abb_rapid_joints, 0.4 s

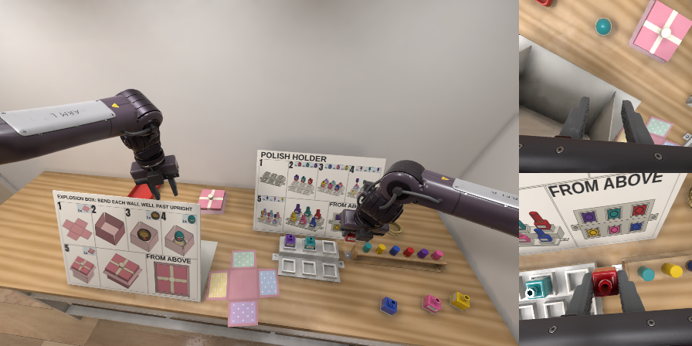R joints 76 74 -90 114 -70 -22 144, 448 -341 122, 24 -8 -97, -30 -95 0, 29. L joints 110 21 -127 67 -70 29 144, 610 205 214, 0 0 -100, 17 -99 0, 40. Torso joints 780. Base. Camera 139 -13 697, 73 -10 -68, -14 -99 0
T_ROB_R: MoveAbsJ [75.6,74.3,-89.8,114.3,-70.2,-21.6,144.1], vmax, fine, tool0;
T_ROB_R: g_MoveTo 29.2;
T_ROB_L: MoveAbsJ [110.2,21.5,-127.3,66.6,-69.6,28.5,144.1], vmax, fine, tool0;
T_ROB_L: g_MoveTo 40.1;
Set_torso [779.8];
Set_base [0.0,0.0,0.0];

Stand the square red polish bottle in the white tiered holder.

T_ROB_R: MoveAbsJ [72.0,65.8,-91.0,113.8,-69.0,-26.7,148.7], vmax, fine, tool0;
T_ROB_R: g_MoveTo 0.1;
T_ROB_L: MoveAbsJ [110.3,21.6,-127.2,66.9,-69.6,28.4,144.2], vmax, fine, tool0;
Set_base [0.0,0.1,0.0];
